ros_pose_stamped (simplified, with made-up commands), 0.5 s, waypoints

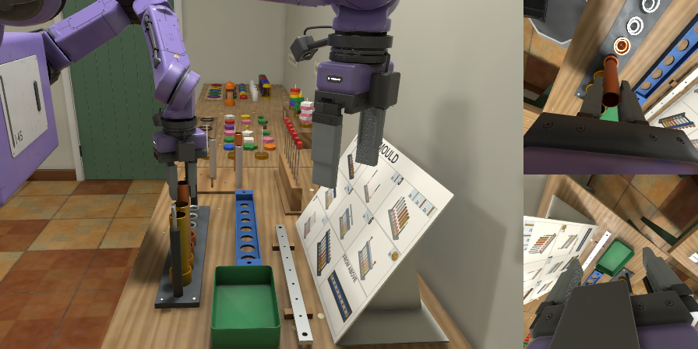R 601 -349 329, 0 0 -100, -77 -64 0, 94. L 397 -11 162, 0 0 -100, 96 27 0, 26. Base. Camera 408 -809 498, 17 92 -35, 98 -18 2
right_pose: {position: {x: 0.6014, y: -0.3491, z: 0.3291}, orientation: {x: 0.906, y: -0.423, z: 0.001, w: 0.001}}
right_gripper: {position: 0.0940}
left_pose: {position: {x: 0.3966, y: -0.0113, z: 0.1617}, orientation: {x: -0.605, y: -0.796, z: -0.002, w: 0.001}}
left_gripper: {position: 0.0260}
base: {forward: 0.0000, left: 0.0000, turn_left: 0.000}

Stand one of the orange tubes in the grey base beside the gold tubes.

right_pose: {position: {x: 0.6016, y: -0.3493, z: 0.3289}, orientation: {x: 0.906, y: -0.423, z: 0.001, w: 0.001}}
left_pose: {position: {x: 0.3974, y: -0.0108, z: 0.1564}, orientation: {x: -0.605, y: -0.797, z: -0.002, w: 0.000}}
left_gripper: {position: 0.0151}
